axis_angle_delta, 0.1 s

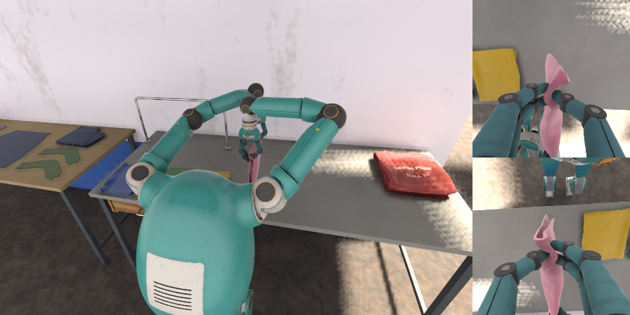R 342 -113 1089, 0 1 -100, 0 100 1, 0, tips 0 -11 144, 12 7 146, -12 7 146. L 506 -110 1088, 0 0 -100, 0 -100 0, 1, tips 0 9 143, 12 -10 146, -12 -10 146. Base. Camera -527 -308 1683, 80 24 -55, 25 -97 -6

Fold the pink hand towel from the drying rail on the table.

right position: 0.0 0.0 0.0; gripper: 0.0; thumb: 0.0 0.8 -0.3; index: 0.0 -0.9 -0.4; middle: 0.0 -0.9 -0.4
left position: 0.0 0.0 0.0; gripper: 0.0; thumb: 0.0 -0.8 -0.4; index: 0.0 0.8 -0.3; middle: 0.0 0.8 -0.3
base: 0.0 -3.0 0.0
